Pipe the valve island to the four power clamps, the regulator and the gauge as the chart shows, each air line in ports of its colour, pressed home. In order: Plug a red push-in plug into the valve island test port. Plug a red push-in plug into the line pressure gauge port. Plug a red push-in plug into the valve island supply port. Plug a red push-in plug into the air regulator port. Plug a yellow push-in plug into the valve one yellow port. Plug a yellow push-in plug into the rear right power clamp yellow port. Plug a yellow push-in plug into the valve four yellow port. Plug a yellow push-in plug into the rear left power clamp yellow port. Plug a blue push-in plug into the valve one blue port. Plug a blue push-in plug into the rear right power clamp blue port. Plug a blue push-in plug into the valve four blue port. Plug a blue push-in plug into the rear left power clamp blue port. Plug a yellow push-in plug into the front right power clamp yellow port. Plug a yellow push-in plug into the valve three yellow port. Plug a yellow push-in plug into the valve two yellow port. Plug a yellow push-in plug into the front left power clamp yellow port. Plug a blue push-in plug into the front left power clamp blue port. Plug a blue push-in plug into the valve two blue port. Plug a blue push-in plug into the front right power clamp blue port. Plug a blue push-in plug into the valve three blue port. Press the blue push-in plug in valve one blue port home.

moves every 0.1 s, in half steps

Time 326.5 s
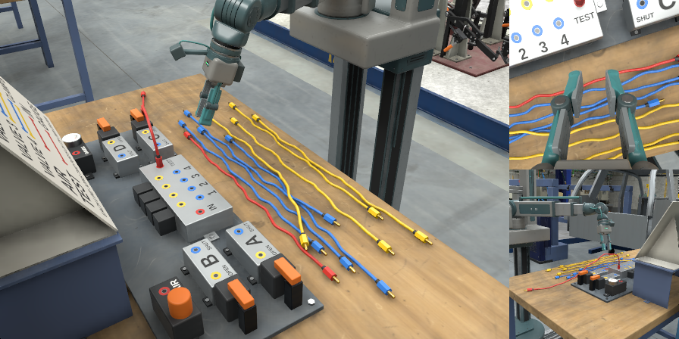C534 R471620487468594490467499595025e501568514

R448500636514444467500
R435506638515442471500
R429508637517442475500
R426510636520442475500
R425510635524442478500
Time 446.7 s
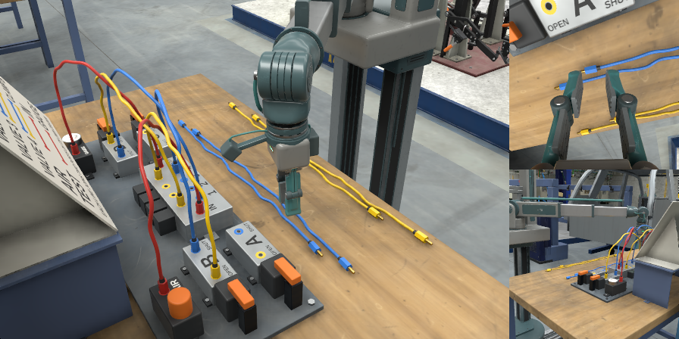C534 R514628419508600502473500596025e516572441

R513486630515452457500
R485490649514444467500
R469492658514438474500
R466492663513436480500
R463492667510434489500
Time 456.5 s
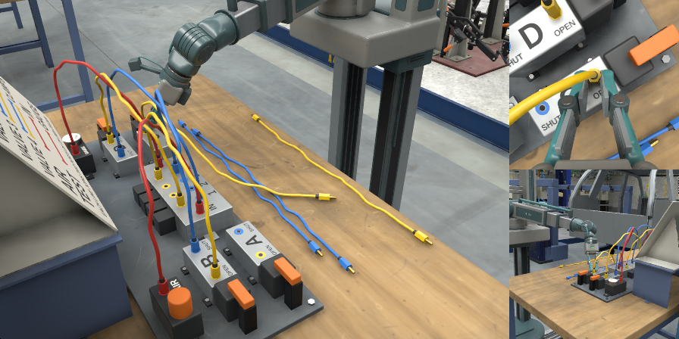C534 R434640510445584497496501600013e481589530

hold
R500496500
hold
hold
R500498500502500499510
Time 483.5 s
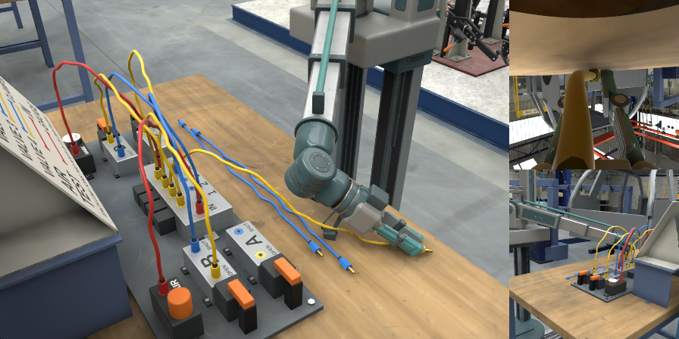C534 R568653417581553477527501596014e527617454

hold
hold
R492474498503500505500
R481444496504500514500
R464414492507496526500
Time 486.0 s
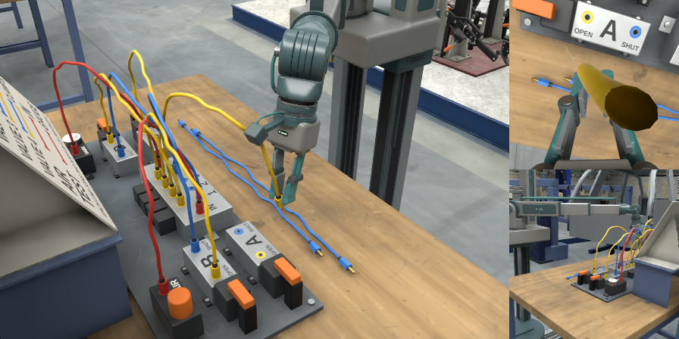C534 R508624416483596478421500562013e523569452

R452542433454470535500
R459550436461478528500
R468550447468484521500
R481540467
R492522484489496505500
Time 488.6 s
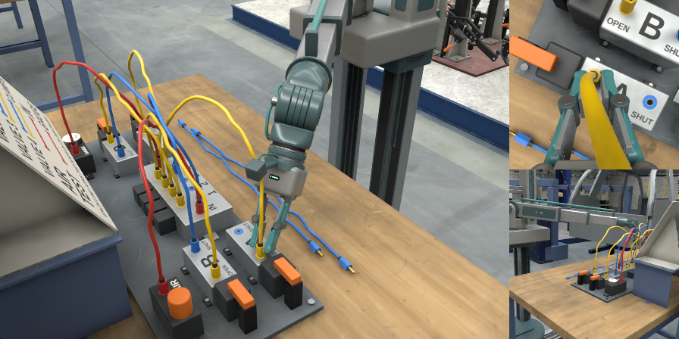C534 R501639404473585454414500550013e522589455

hold
hold
R502498503
R512488518503500498500
R521478536508500495500
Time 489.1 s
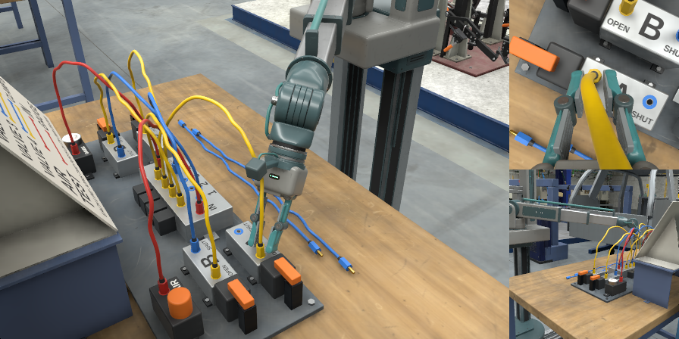C534 R501639404473585454414500550020e523588455

R531468551518500488500
R534464559530500480505
R534466556543500474500
R531468551553500468500
R529472548559500466500
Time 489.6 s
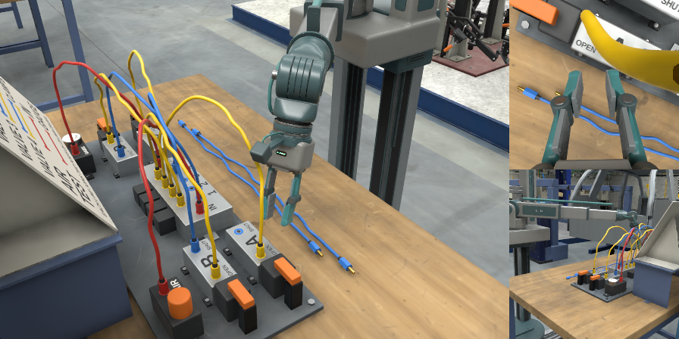C534 R507633415483594470414500551025e522578455

R527472545560502463500
R528476539555512464500
R527482530549524468500
R525492517536542474500
R524502504524554482500
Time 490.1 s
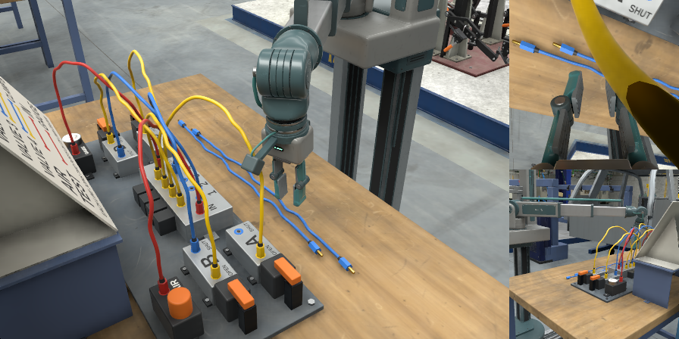C534 R513628423507599509420500560025e516572442

R521508496515564486500
R521510491510566489500
R520510490506568491500
R518510488506568491500
R517512489503568491500
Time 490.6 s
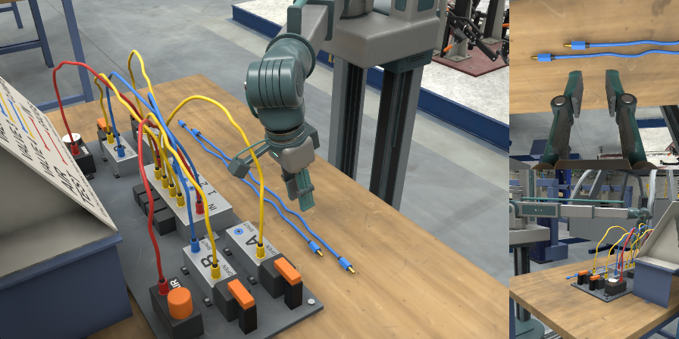C534 R518630422520598510455500589025e513574440

R518512491503568491500
R518512491502568489500
R518510491501570490500
R518512491501570490500
R519512492499568491500
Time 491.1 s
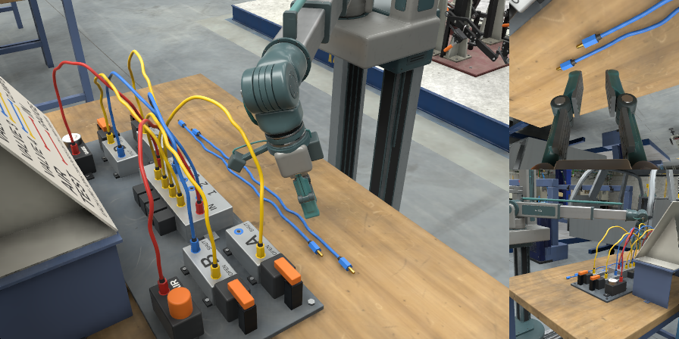C534 R521632420529596500502500600025e512577444

R519512492498568489500
R517510494496568491500
R517510494496568491500
R517510494496568491500
R519510492495568492500
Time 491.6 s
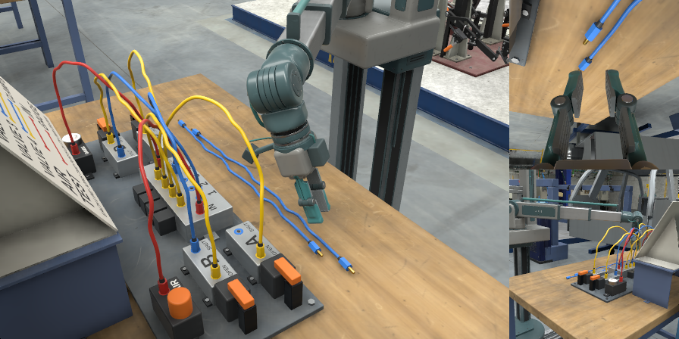C534 R525634418531594483548500588025e514580452

R519510492493568493500
R520512494493568493500
R522512493493568493500
R527516490491562494500
R533518488492552495500
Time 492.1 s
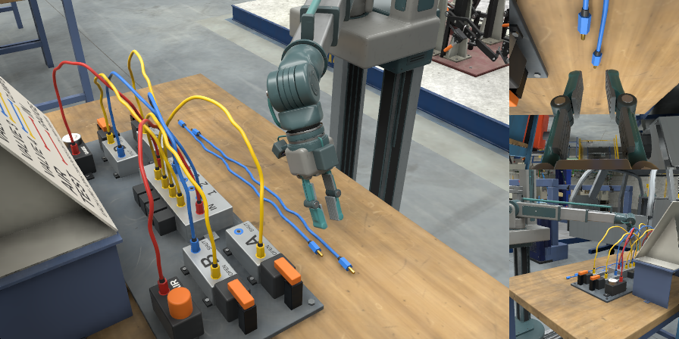C534 R529637417524591466583500556025e522584460

R527514490494536499500
hold
hold
hold
hold
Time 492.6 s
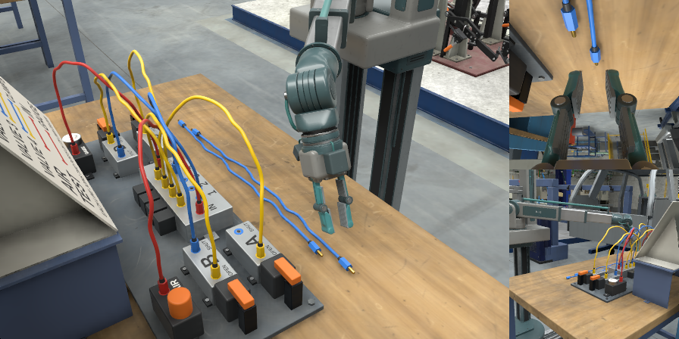C534 R532638415518590460591500542025e527586462

hold
R504512495487498492497
R507522488474496486500
R509534485460496478500
R510538482451494477500
R511544481445494474500
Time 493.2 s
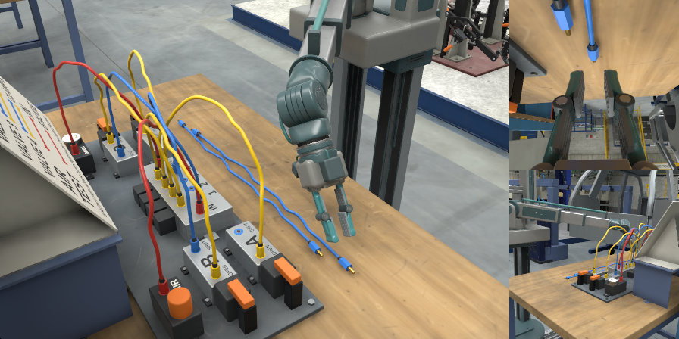C534 R534643413528579446589499545022e524595468

R509546480444494472500
R506548484451498477500
R502546489464500481500
R499536496
R499522498490500495478
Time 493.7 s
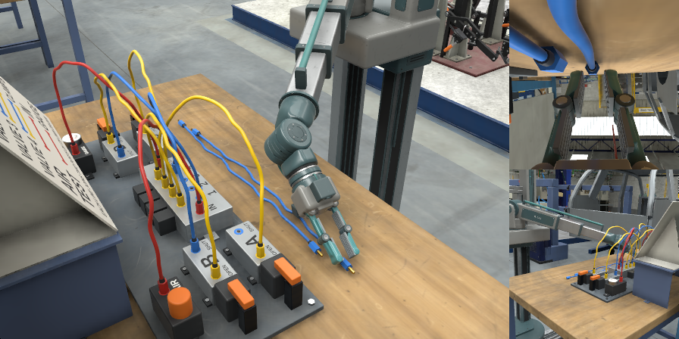C534 R535652410540554426588500547022e520615475

hold
R500504500
hold
hold
hold
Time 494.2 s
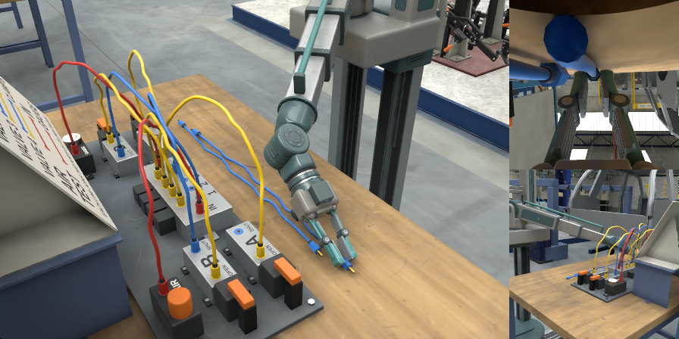C534 R535653410540553425588500547013e519617476

hold
hold
R493472500507500503500
R487440502514498507500
R475406502529494515500
R466394506539488523500
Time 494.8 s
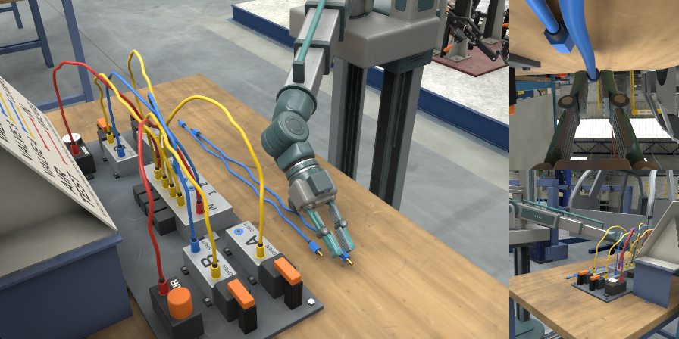C534 R534648410539557428588500548013e518607474

R459406507545478528500
R459426510546468530500
R463448512544460531500
R467462515541454533500
R469472515537452535500
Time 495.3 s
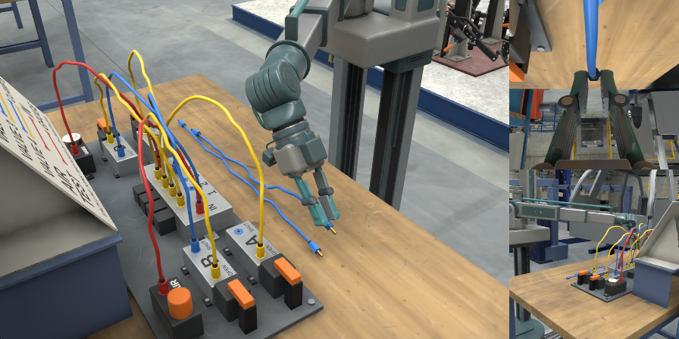C534 R526631412536584459575500566013e513582459

R472476516536450536500
R474478515533450540500
R475478514530450542500
R475478516527450545500
R476478518524450544500
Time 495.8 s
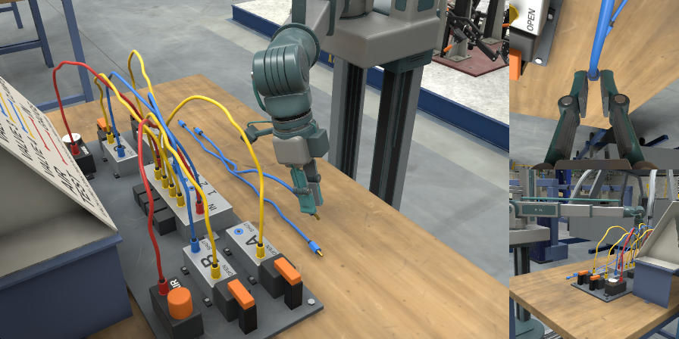C534 R520626415519598489548501588013e516571446

R477478520521450546500
R477480520517450548500
R474482519513450549500
R469486518509452551500
R457496514507452551500
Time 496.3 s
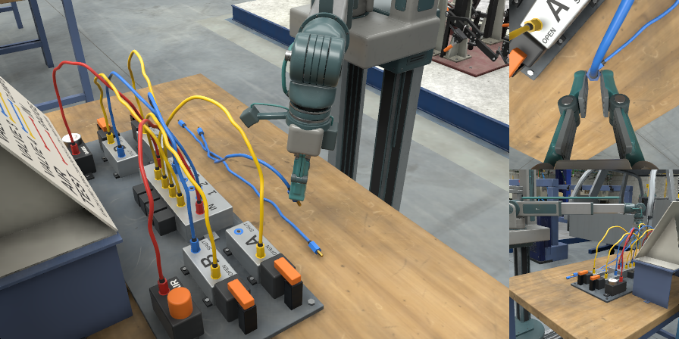C534 R515622419487599501515501599013e527567443

R442508507503452553500
R417530497501454552500
R400548489497458550500
R403560487496468541500
R422558486495478529500
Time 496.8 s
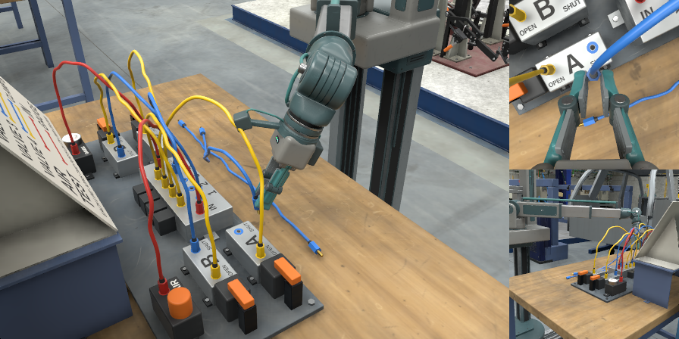C534 R499628419454589493484500599013e530577447

R451542491496488519500
R475524495
hold
hold
hold
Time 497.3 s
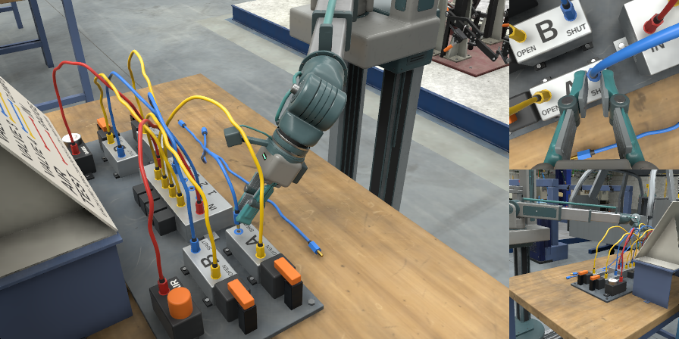C534 R493634418448584488479500598013e528584449

hold
R500506500
R501512502
R501516502
R500518500
R500522500
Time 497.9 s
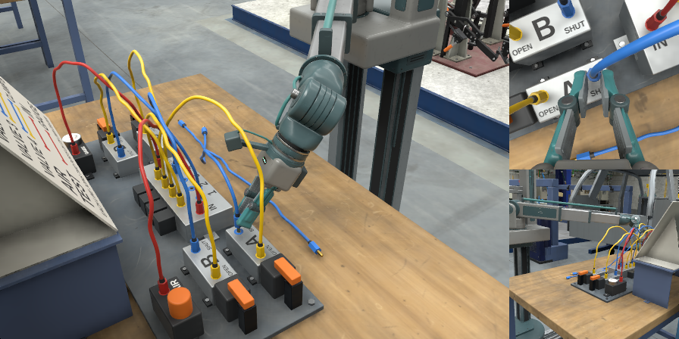C534 R493636418448584489479500598013e528586449

R500524500
R500526500
R500530500501498497500
R500524500
hold
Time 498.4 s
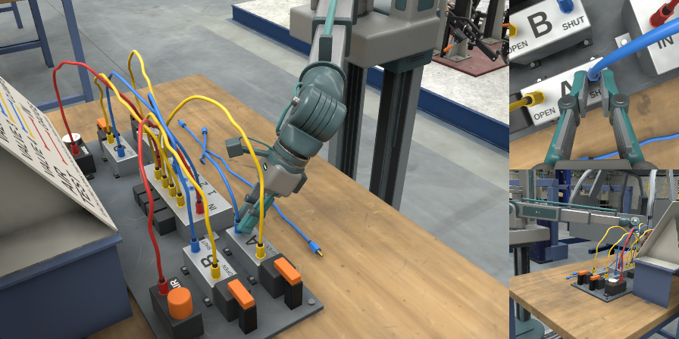C534 R493639418447584488478501598013e528589449

R500508500
R500498500
hold
hold
hold
hold
